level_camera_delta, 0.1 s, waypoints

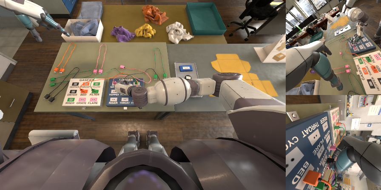R -132 612 336, -1 60 80, -100 -2 0, 10, tips 23 35 153, 24 76 155, 9 56 79. L -468 349 468, 0 100 0, -97 0 -26, 85, tips 22 14 152, 22 -129 153, 8 -54 93. Base. Head 0 69. Camera 697, 0 93 36, 100 0 0

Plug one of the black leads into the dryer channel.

R500500500499501501490t501508498i501492498m500500500 L501499501500500500499t500500500i501500500m500501500 B500500500 E500498
